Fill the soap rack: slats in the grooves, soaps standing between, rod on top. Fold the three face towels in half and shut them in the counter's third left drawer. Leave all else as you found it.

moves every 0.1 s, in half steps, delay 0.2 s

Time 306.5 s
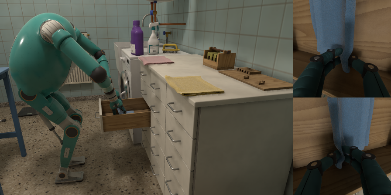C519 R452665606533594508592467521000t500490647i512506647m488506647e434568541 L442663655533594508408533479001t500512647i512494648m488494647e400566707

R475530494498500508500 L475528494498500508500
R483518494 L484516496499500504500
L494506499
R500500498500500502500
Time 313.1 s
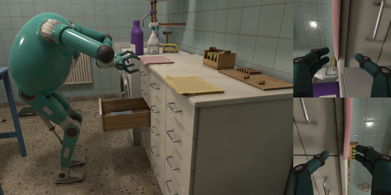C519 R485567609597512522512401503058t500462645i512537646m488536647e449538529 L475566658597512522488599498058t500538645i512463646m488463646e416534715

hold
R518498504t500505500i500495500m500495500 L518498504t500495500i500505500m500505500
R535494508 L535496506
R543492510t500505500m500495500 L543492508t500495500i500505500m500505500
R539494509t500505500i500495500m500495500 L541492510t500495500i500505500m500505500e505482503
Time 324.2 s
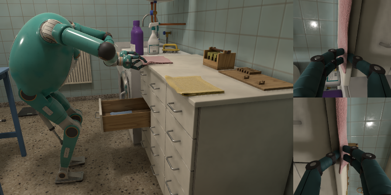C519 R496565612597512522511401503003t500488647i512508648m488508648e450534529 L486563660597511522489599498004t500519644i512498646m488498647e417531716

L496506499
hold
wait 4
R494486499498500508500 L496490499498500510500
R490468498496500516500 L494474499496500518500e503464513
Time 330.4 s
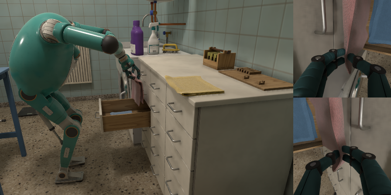C519 R482591614551585512583448519002t500487647i512506647m488506647e454526534 L472589662551585512417553481003t500520644i512500645m488500646e414524722

hold
hold
hold
hold
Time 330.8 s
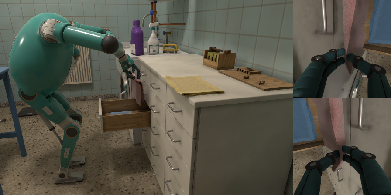C519 R482590614551585512583448519002t500487647i512506647m488506647e454526534 L472589662551585512417553481003t500520644i512500645m488500646e414523722

hold
hold
hold
hold
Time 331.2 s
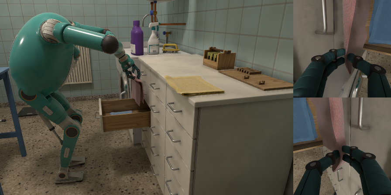C519 R482590614551585512583448519002t500487647i512506647m488506647e454526534 L472589662551585512417553481003t500520644i512500645m488500646e414523722

hold
hold
hold
hold
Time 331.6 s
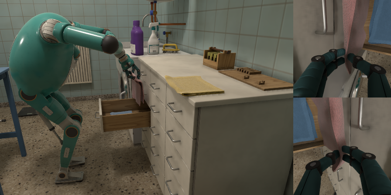C519 R482590614551585512583448519002t500487647i512506647m488506647e454526534 L472589662551585512417553481003t500520644i512500645m488500646e414523722

hold
hold
hold
hold
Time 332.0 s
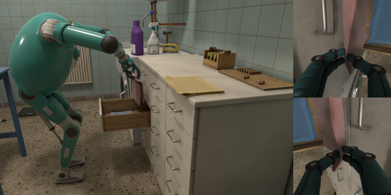C519 R482590614551585512583448519002t500487647i512506647m488506647e454526534 L472589662551585512417553481003t500520644i512500645m488500646e414523722

hold
hold
hold
hold
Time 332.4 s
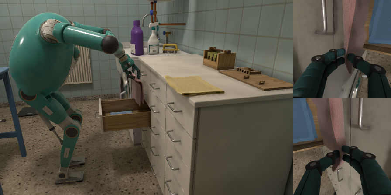C519 R482590614551585512583448519002t500487647i512506647m488506647e454526534 L472589662551585512417553481003t500520644i512500645m488500646e414523722

hold
hold
hold
hold
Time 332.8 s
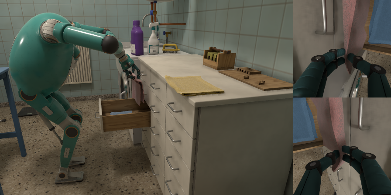C519 R482590614551585512583448519002t500487647i512506647m488506647e454526534 L472589662551585512417553481003t500520644i512500645m488500646e414523722

R504520501 L502520500
R508538502 L505540503e501516494
R508548502 L507550504
R508546502e498520508 L510544502
R510546500e498518508 L508546502
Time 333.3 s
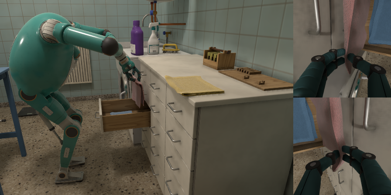C519 R483596614551585511583448519002t500487647i512506647m488506647e454529535 L473594663551585512417553481003t500520644i512500645m488500646e414525722

R510546502e496522507 L510546502
R508546502e494524509 L510546502
R508546502 L508546502
R510544502 L506544501
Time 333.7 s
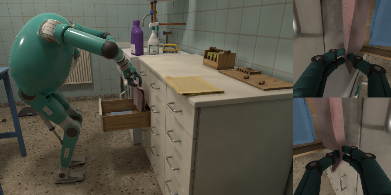C519 R485606615551585511583448519002t500487647i512506647m488506647e453533536 L475604663551585512417553481003t500520644i512500645m488500646e414531720

R508546502 L506546501
R508544502 L508544502
R506544501 L508544502
R508544500 L508544502e501520488
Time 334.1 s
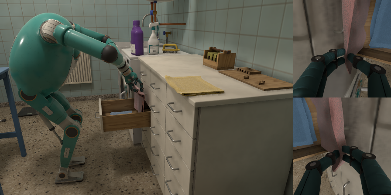C519 R487617615551585511583448519002t500487647i512506647m488506647e451540539 L477615663551585512417552481003t500520644i512500645m488500646e413538717

R506542501 L505542503e501516488
R504526501 L504526501
R502508500
hold
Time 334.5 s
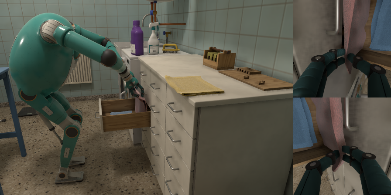C519 R488624615551585511583448519002t500487647i512506647m488506647e450544541 L478623664551585512417552481003t500520644i512500645m488500646e413541715

hold
hold
hold
hold
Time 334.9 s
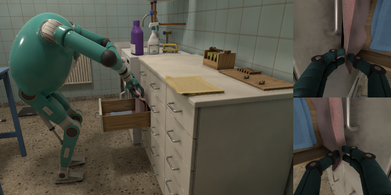C519 R488625615551585512583448519002t500487647i512506647m488506647e450545541 L479623664551585512417553481003t500520644i512500645m488500646e413542714

hold
hold
hold
hold
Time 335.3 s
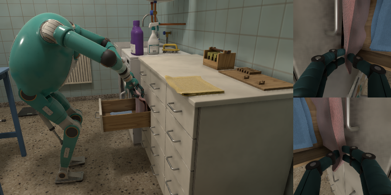C519 R488625615551585512583448519002t500487647i512506647m488506647e450545541 L479623664551585512417553481003t500520644i512500645m488500646e413542714

hold
hold
hold
hold
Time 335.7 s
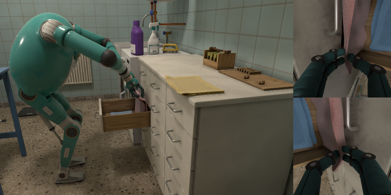C519 R488625615551585512583448519002t500487647i512506647m488506647e450545541 L479623664551585512417553481003t500520644i512500645m488500646e413542714

hold
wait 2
R500502500 L500502500
R498512500 L498512500
R494524499 L492524498500500502500
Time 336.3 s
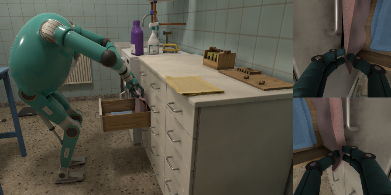C519 R489625615551585512583448519002t500487647i512506647m488506647e450545541 L479624664551585512417553481003t500520644i512500645m488500646e413542714

R484522496500500502500e498508501 L484524496
R479514495499500504500e499502498 L479516495500500502500
R475510494499500504500e497502495 L475510494499500504500
R473514494499500504500 L472512495499500506500
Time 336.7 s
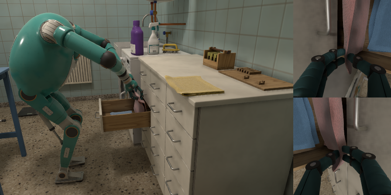C519 R486629615550586511584448519002t500487647i512506647m488506647e449547541 L476628663550586512417552481003t500520644i512500645m488500646e413544714

R469524491499500506500 L469522493499500506500
R465532492499500506500 L465532492499500506500
R463536491499500506500 L463536491499500506500
R463536491498500508500 L461536491499500506500
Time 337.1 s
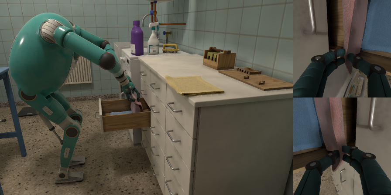C519 R480633613547588511585452519002t500487647i512506647m488506647e448548541 L470631662547587511415548481003t500520644i512500645m488500646e411546714

R461538491498500508500 L461536491498500508500e493518496
R461538491499500506500 L461536491498500508500e493516494
R462538489499500506500 L463536491499500506500e491518494
R465534490499500506500 L465534492499500506500
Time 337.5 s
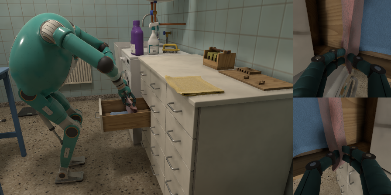C519 R470642611543590509588456520002t500487647i512506647m488506647e444554540 L461640660542590510412543480003t500520644i512500645m488501646e408552713

R477522494 L477522494
R494506499500500502500
R500500500
hold
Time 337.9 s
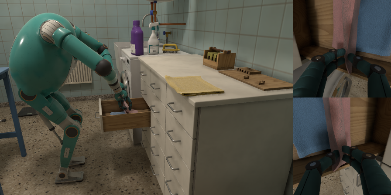C519 R466646610540591509589459520002t500487647i512506647m488506647e442557540 L456645658540591509411541480003t500520644i512500645m488501646e407554712

hold
hold
hold
hold
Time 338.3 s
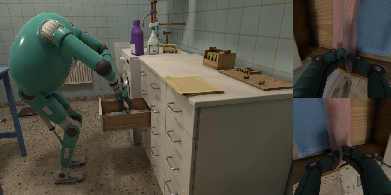C519 R466647610540591509589459520002t500487647i512506647m488506647e442557540 L456645658540591509411541480003t500520644i512500645m488501646e407554712

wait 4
R482518496499500504500e497504503 L482520496499500504500
R465538492498500508500e491514504 L465538492498500508500
R455546489498500510500 L455546489498500510500
R458544488498500508500 L457542490498500510500
R460544488498500508500 L457542490498500508500
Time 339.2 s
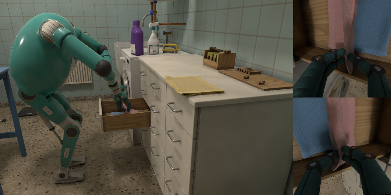C519 R462650609537592508590462521002t500487647i512506647m488506647e441558540 L452649658537592509410538480003t500520644i512500645m488501646e406557711

R457544490498500510500 L457542490498500510500
R459540490497500514500 L459540490497500512500
R463536489496500516500e492510506 L463536491497500514500e496512489
R465534492496500516500e494508509 L465534490494500515500
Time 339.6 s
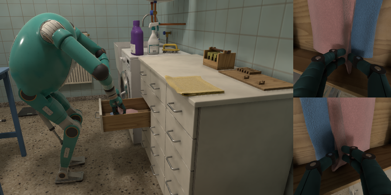C519 R452661607530595507593469521002t500487648i512506646m488506647e436565541 L442659655530595507407531479003t500520644i512500645m488501646e401563709

R467530492497500514500e494508509 L467530492496500516500
R479518495498500510500 L479518495498500510500
hold
L498500500
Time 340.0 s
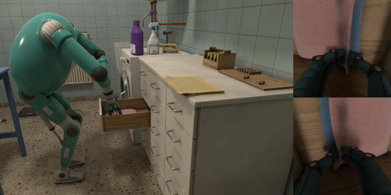C519 R444668605520598504595479522002t500487648i512506646m488506647e435566543 L434666653520598505405521478003t500521645i512500645m488501646e401565707

hold
hold
hold
R494502499499500504500t500519490i500490495m500488494 L496502499499500506500t500488496i500506497m500508496
R490502498498500508500t500506495i500502499m500501498 L490502498498500510500t500495498i500494500m500494499
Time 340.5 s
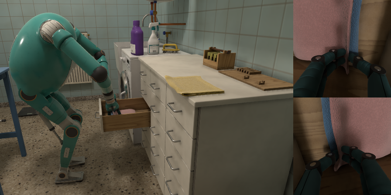C519 R444668605519598504596480522002t500487648i512506646m488506647e435566543 L434667653520598505404520478003t500521645i512500645m488501646e401565707

R488500497497500512500t500492497i500515500m500515499 L488500497498500510500t500503501i500481502m500479501
R491498496497500512500t500487498i500520500m500519500 L490498498498500510500t500507501i500479502m500474501
R491496496498500510500t500484499i500520500m500521500 L492494498498500510500t500509501i500476501m500477500
R492494498498500508500t500490500i500511500m500512500 L492492498498500510500t500505500i500486500m500487500
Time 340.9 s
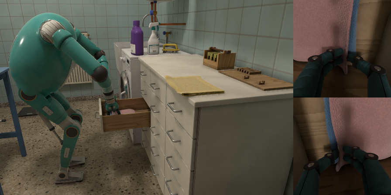C519 R441668604512599503597487522017t500482645i512516646m488515646e436566543 L431667653513599503403513478019t500522645i512487646m488486646e401565707

R492490498498500508500t500497500m500505500 L492490498498500508500t500502500i500493500m500495500
R494486499498500508500i500500501 L494486499498500508500
R498474500 L498474500
R502462500500500500500m500499500 L502460500500500500500
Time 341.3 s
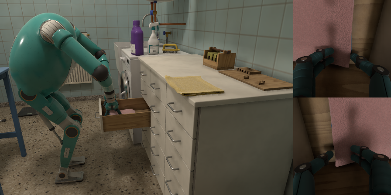C519 R440666604507600502597493522038t500472645i512527646m488527646e437565543 L430665652507600502403507478037t500527645i512474646m488474646e402564707

R510442502503500488500 L510442502503500486500e509472525
R521424507506500475500 L521426505506500475500
R531414509507500469500e518468476 L531416507507500469500
R537412509507500469500e519466480 L539412509507500469500
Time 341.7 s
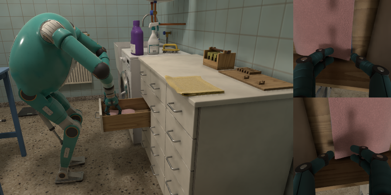C519 R442654605515599503596484522036t500473645i512526647m488526646e440559538 L432652653515599503404516478037t500528645i512473647m488474647e404558713

R539412509507500469500e516468483 L543410510507500469500
R538410511508500467500e513472487 L541412510510500467500
R538410511508500467500e513472489 L541410510510500467500
R537416509507500471500e512474493 L537416509507500471500
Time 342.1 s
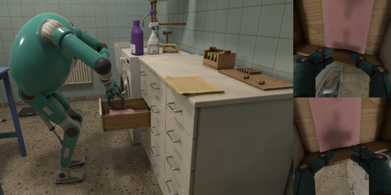C519 R450637606535593508591464521036t500473645i512526647m488526646e443554535 L440636655535593508409536479037t500528645i512473647m488474647e405552717

R523448506505502481500e507484496 L523448506505500481500
R510482502e504496501 L508484502
hold
L500500500
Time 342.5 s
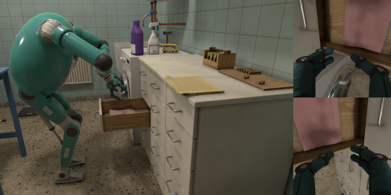C519 R456623608551585512583448518036t500473645i512526647m488526646e445549533 L446621656551585512417552481037t500528645i512473647m488474647e407547719

hold
hold
R498502500
hold
hold
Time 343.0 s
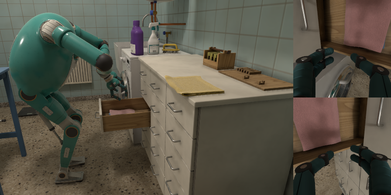C519 R457623608551585511583448518036t500473645i512526647m488526646e445549533 L446621656551585512417552481037t500528645i512473647m488474647e407547719

hold
R513466505503500486500t500491500i500509499m500509500 L514466503503500486500t500509500i500492500m500491500
R527430508506500473500t500489500i500511499m500511500 L527430506506500473500t500511500i500490500m500489500
R533414510508500467500e511476498 L535412508508500467500e511472507
R533414508508500467500i500505500e514474501 L535414510508500467500m500495500e513470505
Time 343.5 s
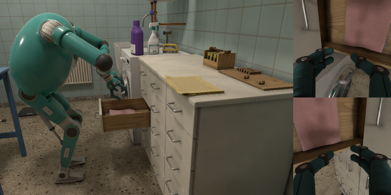C519 R458618608557581513579442518043t500469645i512529647m488529646e446548533 L448616657556582513420558482043t500531645i512471647m488470647e407545720

R533414510508500467500e512476503 L535416510508500467500e511474505
R533416510508500467500e512480503 L533418510508500467500e510476502
R533416510508500467500e511478505 L533416508508500467500i500499500e512474501
R533418508508500467500e511478505 L535418508508500467500e512476501
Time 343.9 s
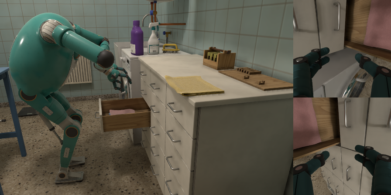C519 R466599610574565517563424514057t500462645i512537646m488537646e448543533 L456598659574565517437576486057t500538645i512464647m488463647e410539721

R533428508508500467500e509484506 L535428510508500467500e508482500
R535440508508500465500e507490506 L533440510508500465500e507488497
R535446508508500465500e504492507 L533446508508500465500e508492494
R533446508508500465500e504492507 L535446506508500465500e508492494
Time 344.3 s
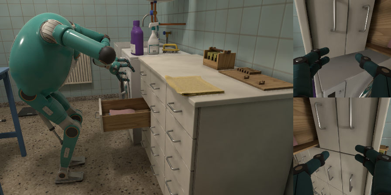C519 R472584612586547520545412510058t500462645i512537646m488537646e450539534 L463582660586547519454588490058t500538645i512463647m488463647e411535721

R533446510508500465500e504492507 L535446508508500465500e508490494
R531448509508500467500e504492507 L533450508508500467500e508490494
R519468505505500479500e503494505 L519470505505500479500
L506490501
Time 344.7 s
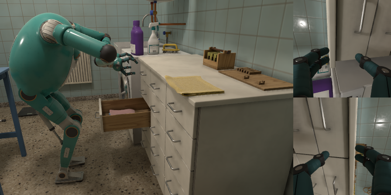C519 R480571614595522522521402505058t500462645i512537646m488537646e451537535 L470570662595522521479598495058t500538645i512463647m488463647e413533720

L500498500
R500500500 L500500500
hold
hold
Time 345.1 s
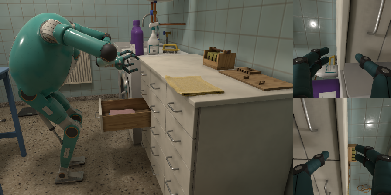C519 R483567614597512522512401502058t500462645i512537646m488537646e452537535 L473566663597512522488599497058t500538645i512463647m488463647e413532720

B500497500
B500495500
B500493500
B500491500
B500488500
B500486500
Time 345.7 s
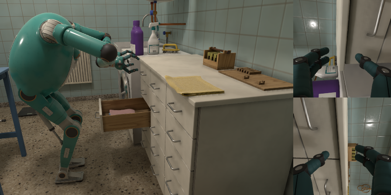C519 R483567613597512522512401502058t500462645i512537646m488537646e452537534 L473566661597512522488599497058t500538645i512463647m488463647e414532718

B500485500
B500483500
B500481500
B500479500
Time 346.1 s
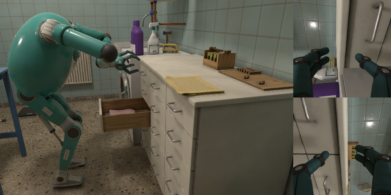C519 R484567607597512522512401502058t500462645i512537646m488537646e453537528 L475566655597512522488599497058t500538645i512463647m488463647e415532713

B500477500
B500476500
B500474501
B500472501
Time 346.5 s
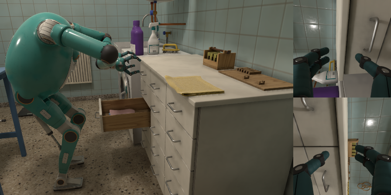C519 R486567599597512522512401502058t500462645i512537646m488537646e455537520 L476566647597512522488599497058t500538645i512463647m488463647e417532704

B500471500
B500470500
B500468500
B500466500
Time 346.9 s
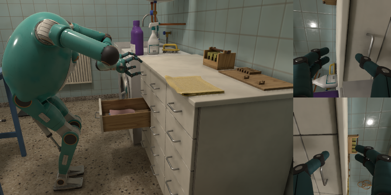C519 R489567587597512522512401502058t500462645i512537646m488537646e458537508 L479566636597512522488599497058t500538645i512463647m488463647e419532693

B500465500
B500464500
B500464500
B499463500
